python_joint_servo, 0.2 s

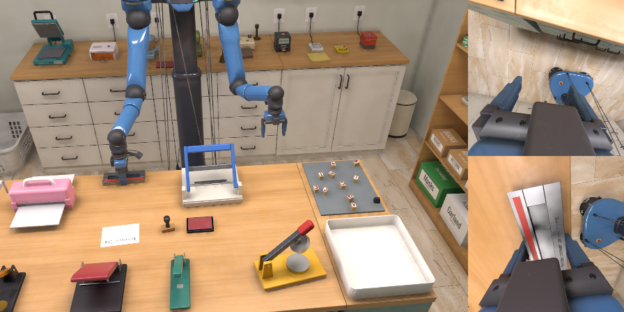R joints 13 28 62 0 -89 77, 586 -337 14, 1 0 -100, -100 1 -1, 70. L joints 26 11 102 0 -114 -26, 451 395 102, 0 0 -100, 0 -100 0, 94. Torso joints 796. Base. Camera 2153 -49 1266, -79 11 -60, 14 99 0
right.servo_j([0.234, 0.484, 1.080, -0.001, -1.556, 1.352])
right.gripper.move(0.070)
left.servo_j([0.451, 0.194, 1.788, 0.000, -1.983, -0.451])
left.gripper.move(0.094)
torso.move(0.796)
base.move(0.000, 0.000, 0.000)

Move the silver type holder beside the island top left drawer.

right.servo_j([0.234, 0.473, 1.128, -0.002, -1.592, 1.352])
right.gripper.move(0.060)
left.servo_j([0.455, 0.192, 1.793, 0.001, -1.984, -0.454])
